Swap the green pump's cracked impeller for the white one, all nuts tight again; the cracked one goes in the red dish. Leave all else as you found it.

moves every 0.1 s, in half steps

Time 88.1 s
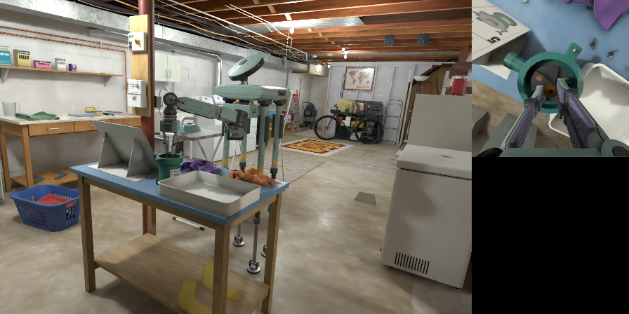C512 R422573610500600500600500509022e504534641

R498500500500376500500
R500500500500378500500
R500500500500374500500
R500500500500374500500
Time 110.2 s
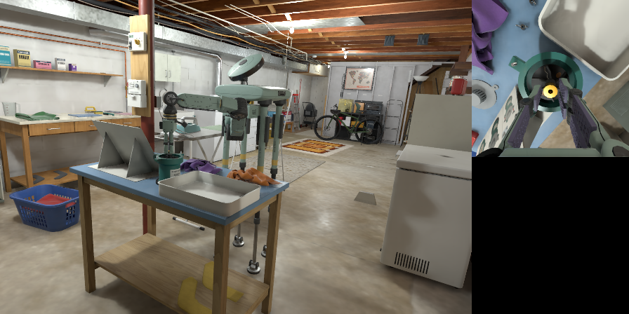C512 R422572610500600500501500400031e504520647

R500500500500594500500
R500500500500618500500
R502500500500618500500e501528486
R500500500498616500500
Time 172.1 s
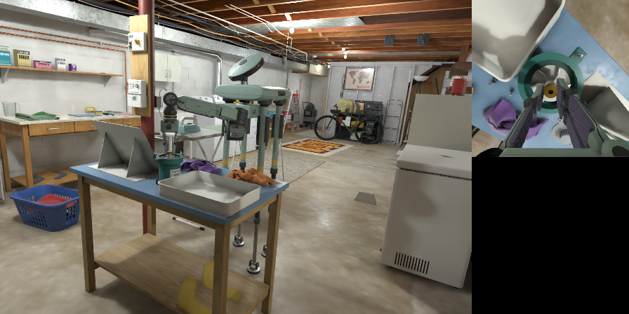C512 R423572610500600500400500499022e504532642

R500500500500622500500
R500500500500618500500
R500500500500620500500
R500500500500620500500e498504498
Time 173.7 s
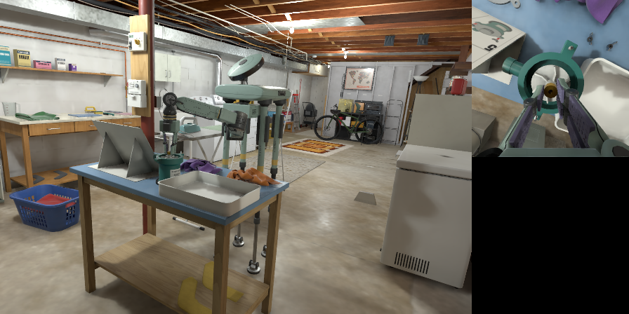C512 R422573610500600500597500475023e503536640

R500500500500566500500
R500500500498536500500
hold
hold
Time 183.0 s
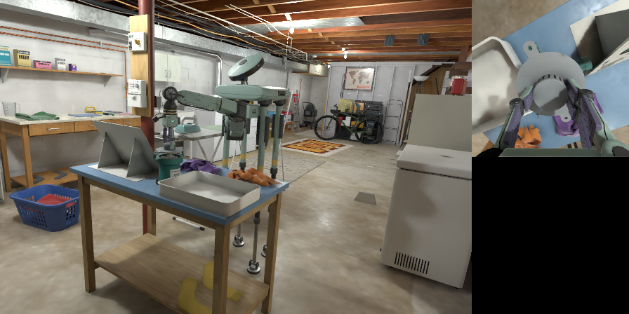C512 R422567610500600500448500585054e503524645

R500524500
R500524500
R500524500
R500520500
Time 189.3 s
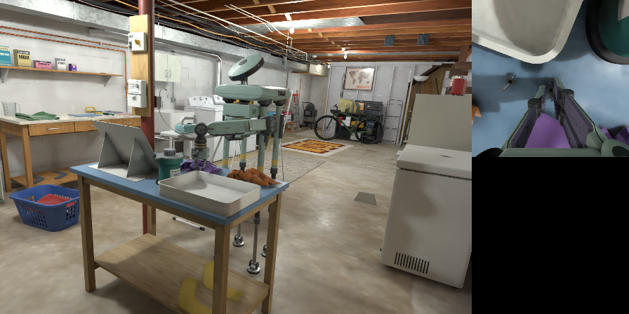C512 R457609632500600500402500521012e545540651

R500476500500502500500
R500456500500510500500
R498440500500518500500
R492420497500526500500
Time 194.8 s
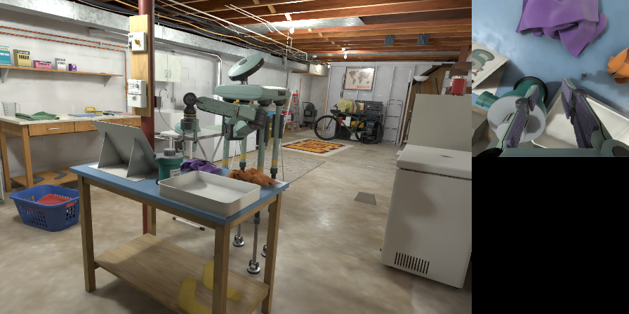C512 R444572629500600499600500496041e530532647

R510500459502464500500
R492502455500462500500
R473502470500462500500
R461500489500462500500
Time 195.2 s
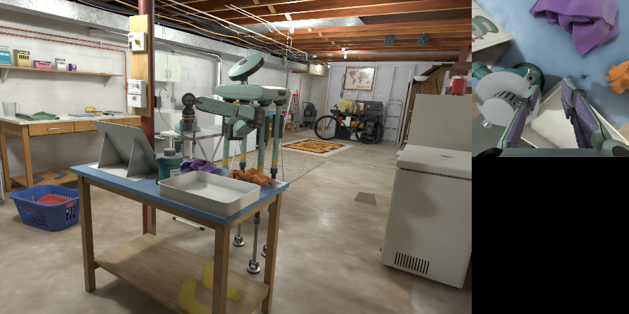C512 R441572622500600501598500522040e527531646

R455500512500462500500e464478499
R457500532498462500500
R468500549498464500500
R481500557500464500500
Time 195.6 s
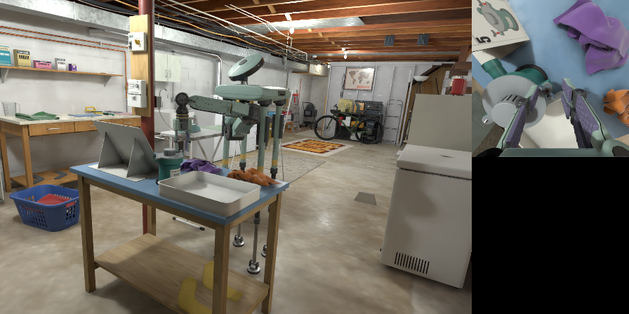C512 R434572629500600500588500548041e521526647

R501500554500464502500e512496505
R520500542500462500500e526512502
R534500521502462500500e536512505
R540500501502464500500
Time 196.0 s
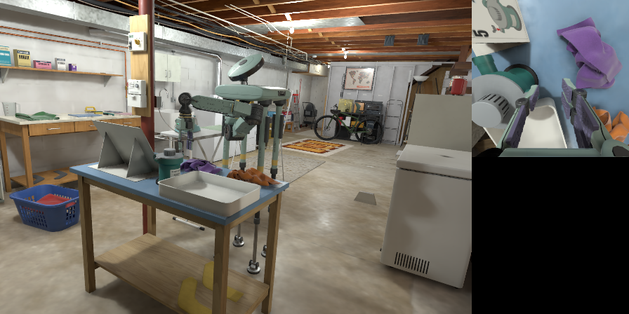C512 R438573636500600500572500569041e525527648

R538500481502462500500
R529500468500462500500
R512500459500462500500
R489500461500464500500
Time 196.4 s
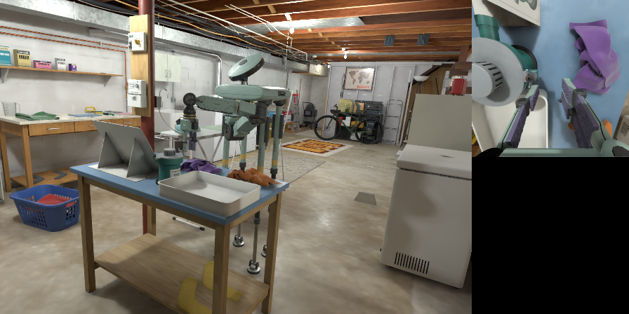C512 R442572630500600500551500586041e530525650

R464500471500462500500e459504484
R449502486500462500500e448514477
R441502507500464500500e447508481
R444502521498464500500e453494492
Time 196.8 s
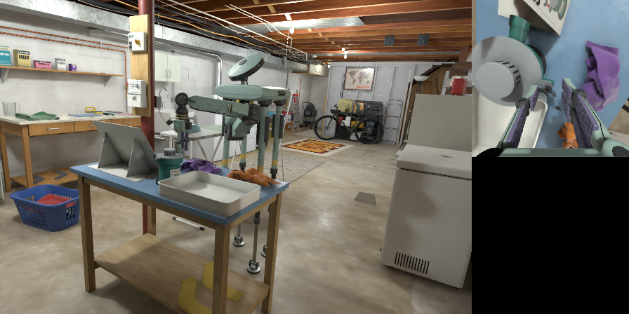C512 R434573627500600501530499595041e521527647

R457500536498462500500e466498493
R478500542500462500500e487510493
R500500542500462502500e508506499
R521500536500464502500
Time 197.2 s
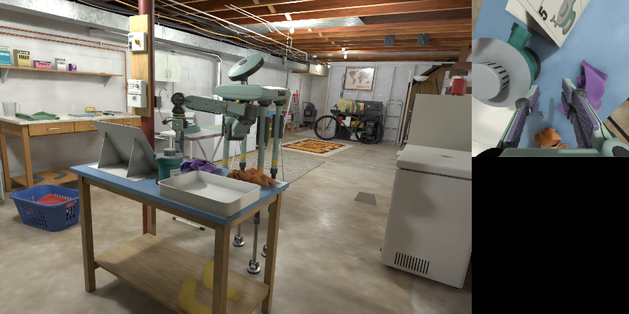C512 R429573636500600499500501600041e517527646

R536498519500464500500
R544500502502462500500
R540500483502462500500
R527500468502462500500e518508502
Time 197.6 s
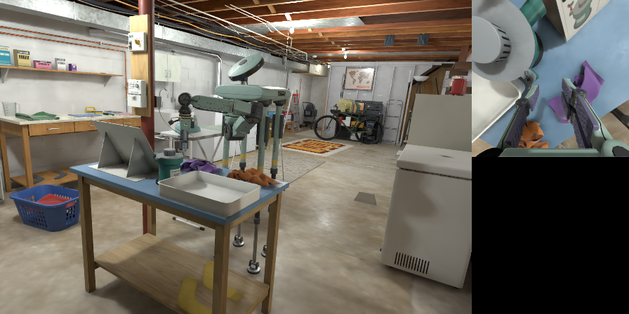C512 R436573636499600500477500597041e525525649

R502500456500462498500e491522487
R480502452500462498500e471516483
R459502458500462500500e453500488
R446502469498462500500e447492491
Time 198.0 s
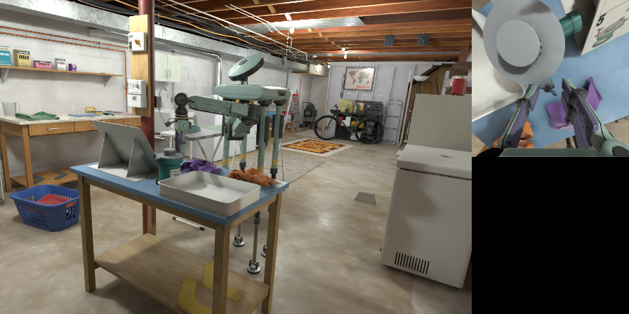C512 R432573627500600501448499585041e520527646

R445500489498464500500
R451500508498464500500
R468500527500464502500e476498498
R485500539500464502500e494510495
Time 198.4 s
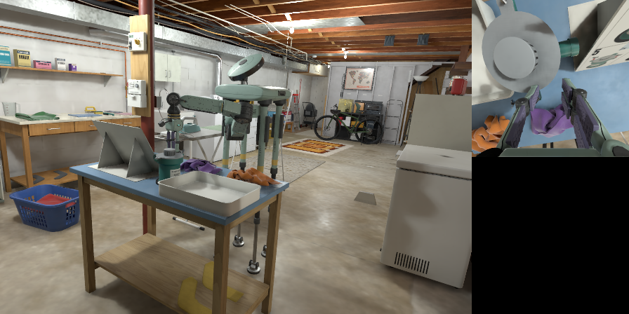C512 R424573628500600500430500571041e511525645

R507500541500462500500e514506499
R525500534500462500500e530494507
R536500521500462500500e539492509
R540500501500462500500e538506505
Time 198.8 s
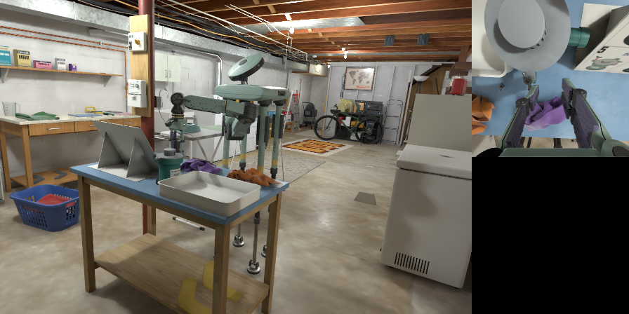C512 R428573635500600499412500547041e516525646

R532500475502462500500e524520496
R520500460502464500500e511520493
R509500467500478500500
hold
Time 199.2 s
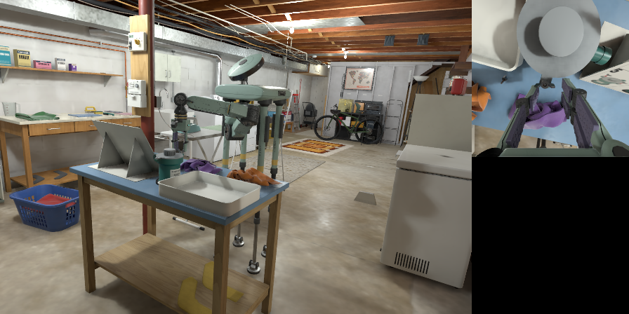C512 R432573629500600500404500528041e519528645

R500500498
hold
hold
R500500500500500500500
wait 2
R503500494500452500500
R505502488500402500500e503488506
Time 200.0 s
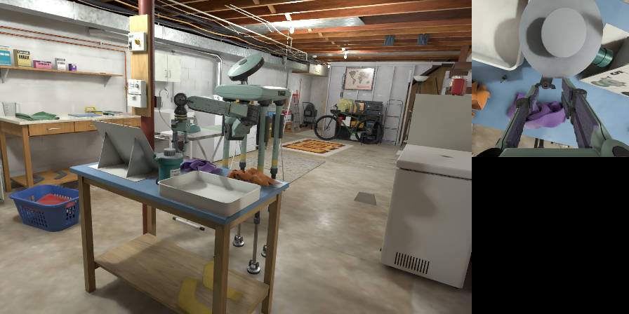C512 R432573629500600500401500517041e520527646

R509502487500380500500e506494505
R509502487500384500460e505490506
R505500490500424500500
hold
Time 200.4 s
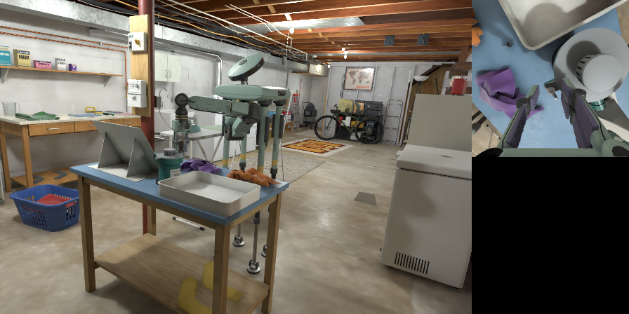C512 R433573626500600500414500449040e521525647

R500502500500496500500
hold
R502500500
hold
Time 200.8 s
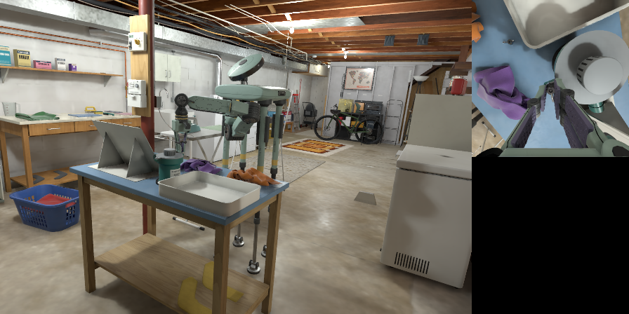C512 R433574626500600500417500444013e521525647

hold
hold
hold
R500498500500508500500
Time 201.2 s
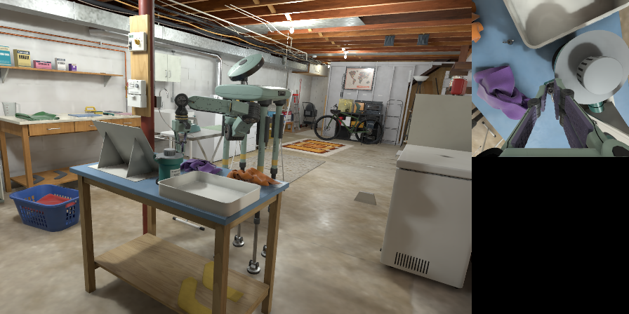C512 R433574626500600500417500444012e521525647

R502498500500546500500
R502498498500590500500
R502498498500614500500
R500498498500618500500
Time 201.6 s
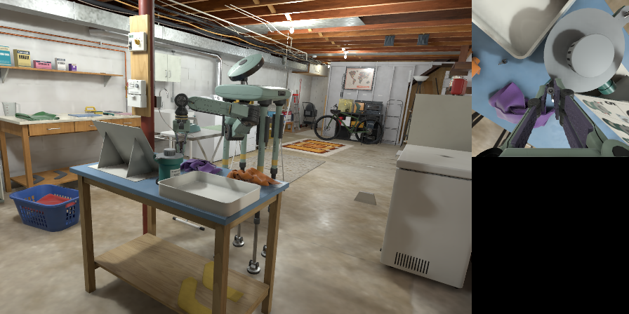C512 R433574626500600500400500493012e520529645

R500498498500618500500
R500498498500618500500
R500498498500620500500e497516494
R500498498500618500500e500506498
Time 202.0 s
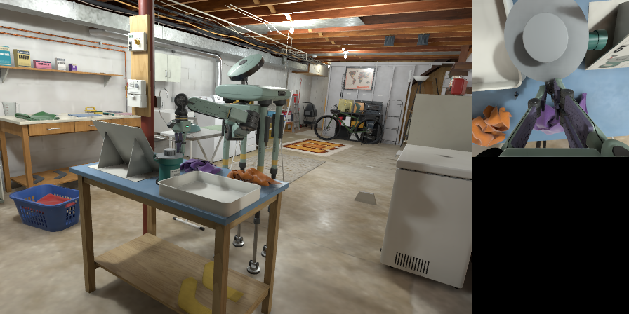C512 R433574626500600500428500569012e519535643

R500498498500618500500e500506498
R500498498500612500500e502494502
R500498498500592500500
R500498498500564500500
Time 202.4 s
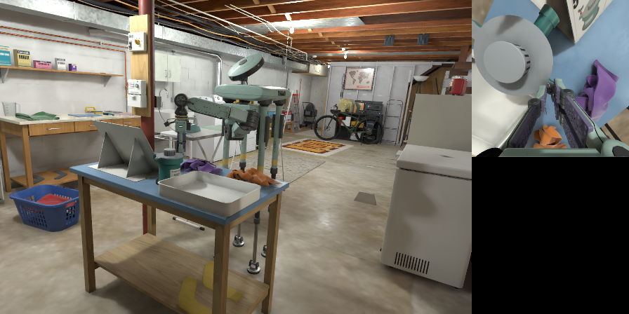C512 R433574626500600500496500600012e519535643

R500498498500534500500
hold
hold
R500498498500502500529
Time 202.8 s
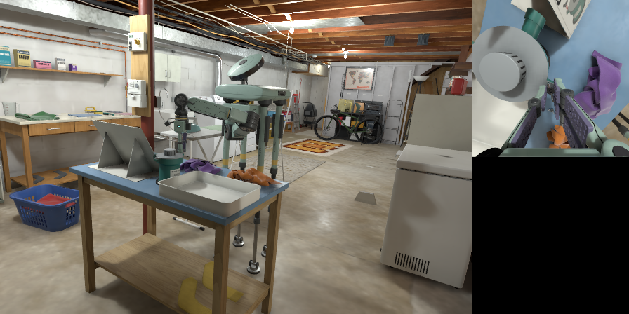C512 R433574626500600500510500600012e519536643

hold
hold
hold
hold
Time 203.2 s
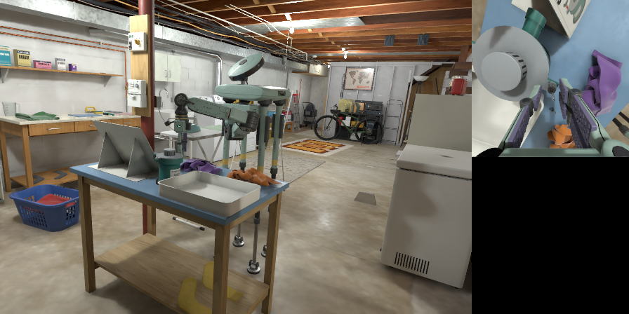C512 R433573626500600500511500599036e519536643

hold
R500498502
R500484502
R502468500500498500500
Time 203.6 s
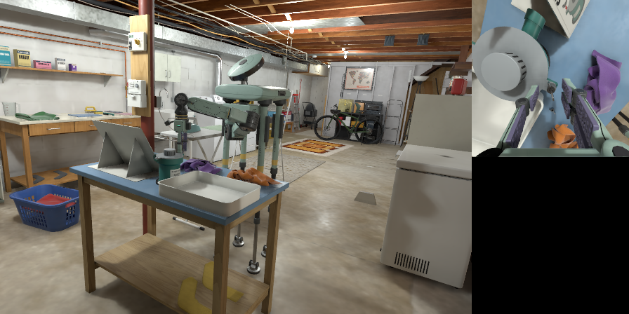C512 R433572626500600500511500599041e519535643

R516454499500480500500
R534456497500458500500
R567486494500442500500
R591524492500436500500
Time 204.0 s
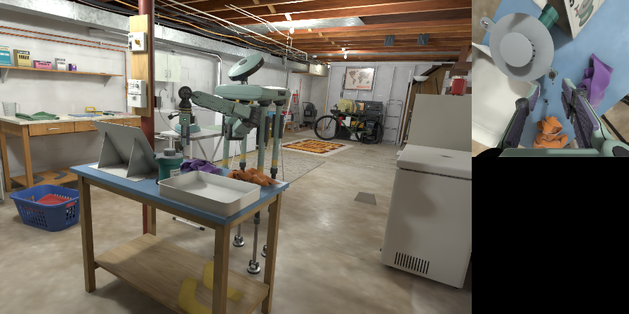C512 R440565626500600499486501599041e524530646

R601554493502438500500
R599566494502444500500
R593574494500448500500
R585580493500448500500
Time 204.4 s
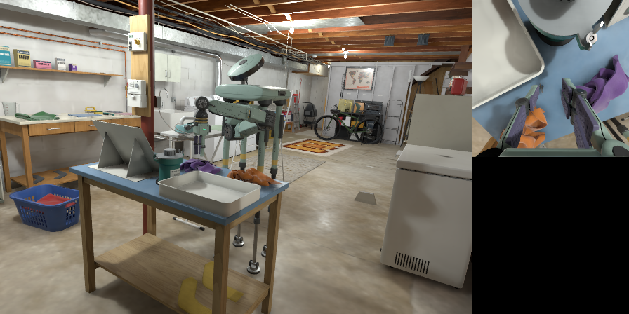C512 R461578624500600500447500585041e545535653

R571582494500450500500
R556582497502452498500
R534568499502464498500
R516550499500476500500
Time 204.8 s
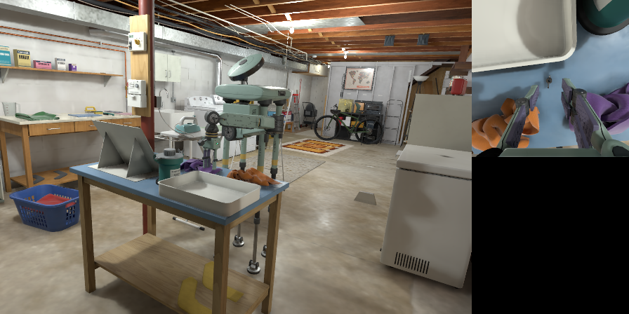C512 R472594624500600501422500563041e555541658

R506526499498488500500
hold
R500500500500500500500
hold
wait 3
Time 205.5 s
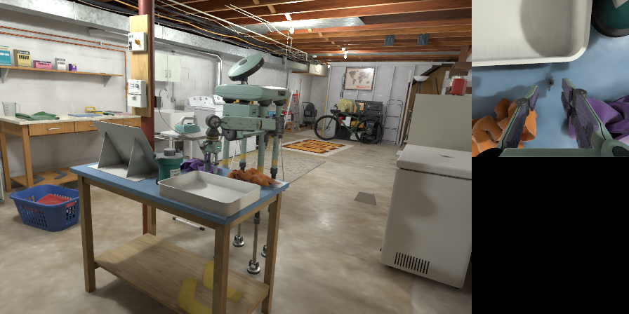C512 R473598623500600500419500559041e556542659

R500516500500504500500
R502532502500506500500
R502540502500506500500
R502538502500504500500
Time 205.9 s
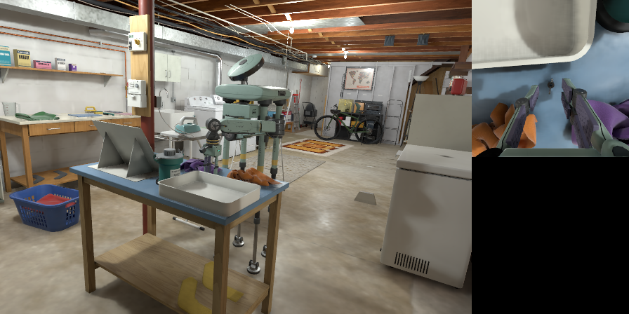C512 R473602624500600500421500561041e557545658

R500534500
R500526500
R500516500
hold
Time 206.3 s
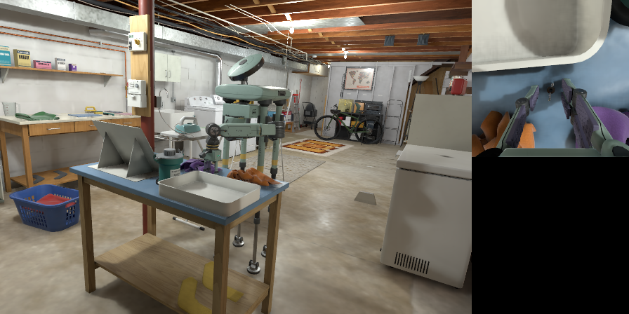C512 R473609624500600500421500562041e557547658

R500500500
R500498500500500500460
R500500500
hold
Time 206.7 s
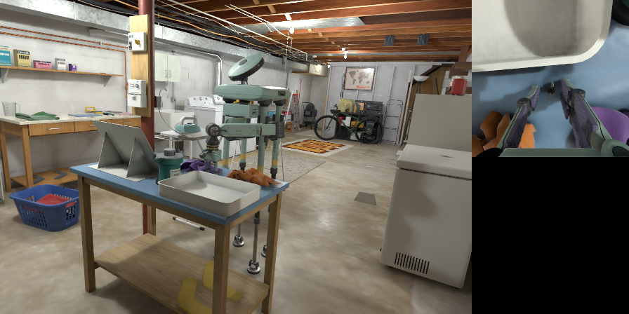C512 R473609624500600500421500562038e557547658

R500502500
hold
hold
hold
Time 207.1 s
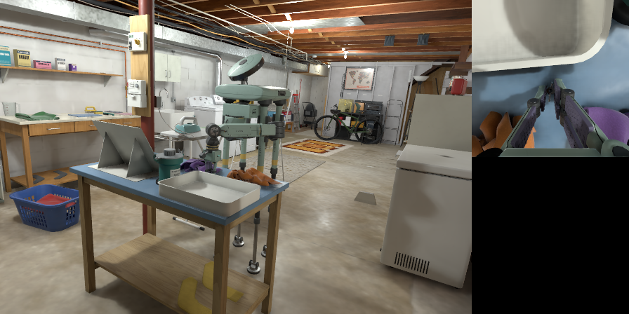C512 R473609624500600500421500562013e557547658

hold
hold
hold
hold
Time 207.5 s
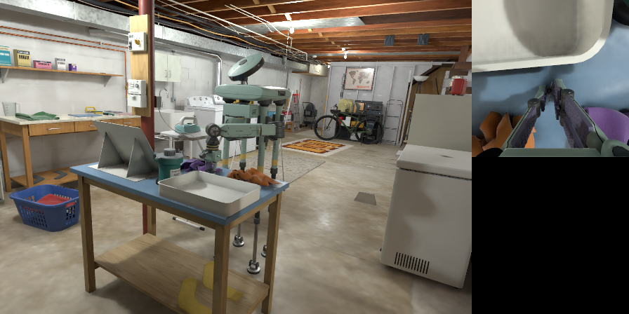C512 R473609624500600500421500562012e557547658

hold
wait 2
R500488500
R500476500500496500500
R500458500500482500500
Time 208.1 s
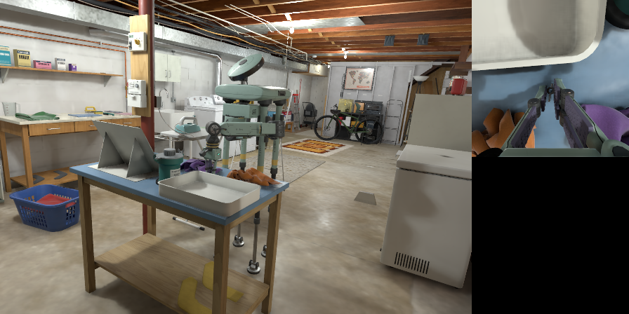C512 R473606624500600500420500560012e557546658

R498444498500466500500
R493422493500446500500
R485406487500432500500
R476402478500422500500
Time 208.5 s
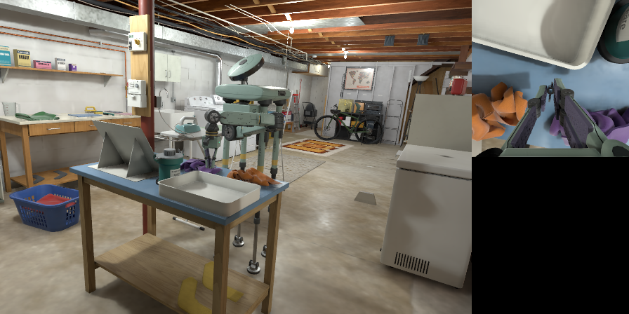C512 R471589622500600500403500524012e555536659

R463406467500418500500
R448420453500416500500e432460474
R437436444500420500500e421480461
R425454439500422500500e409480460
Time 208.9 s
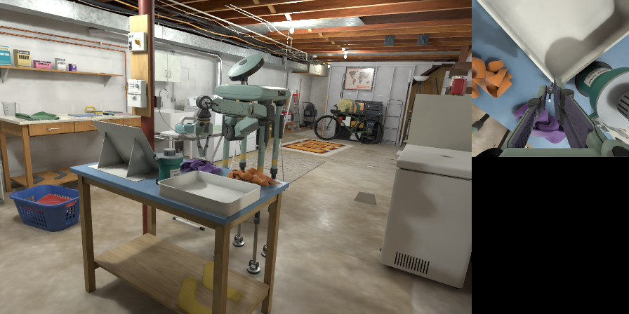C512 R460573612500600501406500466012e542527655

R419464439500428500500
R413470442498430500500e396490467
R408470448498428500500e392504467
R403472458498428500500e388500474
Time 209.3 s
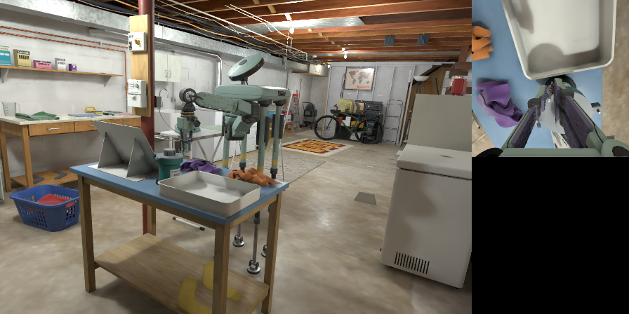C512 R442566601500600502435501424012e520524647

R401474465498430500500e387490488
R398474473496428500500e384490498
R397478479496426500500
R403492482498424500500
